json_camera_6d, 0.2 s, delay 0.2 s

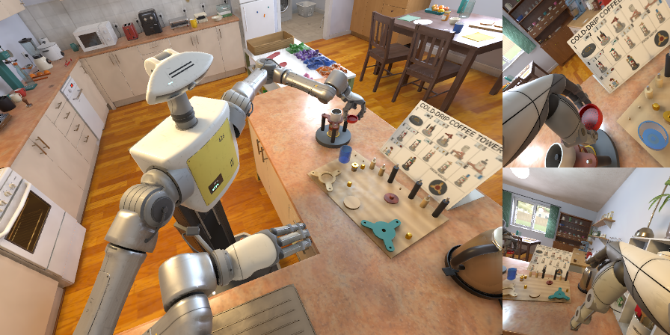R 67 169 543, 54 16 83, 78 -47 -42, 104, tips 9 -10 133, 25 112 135, 7 113 135, -11 113 131. L 503 -247 1147, 12 70 71, -98 21 -4, 48, tips 13 -17 134, 26 -81 136, 7 -81 135, -11 -47 60. Base. Camera 927, -13 -69 -71
{"right": {"position": [0.067, 0.169, 0.543], "rotation": [-0.324, -0.866, 0.381, 0.777, -0.473, -0.415], "gripper": 0.104, "thumb": [0.009, -0.010, 0.133], "index": [0.025, 0.112, 0.135], "middle": [0.007, 0.113, 0.135], "ring": [-0.011, 0.113, 0.131]}, "left": {"position": [0.503, -0.247, 1.147], "rotation": [0.176, 0.684, -0.708, -0.977, 0.209, -0.042], "gripper": 0.048, "thumb": [0.013, -0.017, 0.134], "index": [0.026, -0.081, 0.136], "middle": [0.007, -0.081, 0.135], "ring": [-0.011, -0.047, 0.060]}, "base": [0.000, 0.000, 0.000]}

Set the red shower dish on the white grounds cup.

{"right": {"position": [0.067, 0.169, 0.543], "rotation": [-0.323, -0.866, 0.381, 0.777, -0.473, -0.416], "gripper": 0.104, "thumb": [0.009, -0.010, 0.133], "index": [0.025, 0.112, 0.135], "middle": [0.007, 0.113, 0.135], "ring": [-0.011, 0.113, 0.131]}, "left": {"position": [0.471, -0.314, 1.214], "rotation": [0.246, 0.675, -0.695, -0.962, 0.255, -0.093], "gripper": 0.033, "thumb": [0.014, -0.035, 0.131], "index": [0.025, -0.072, 0.134], "middle": [0.007, -0.072, 0.133], "ring": [-0.011, -0.047, 0.060]}, "base": [0.000, 0.000, 0.000]}
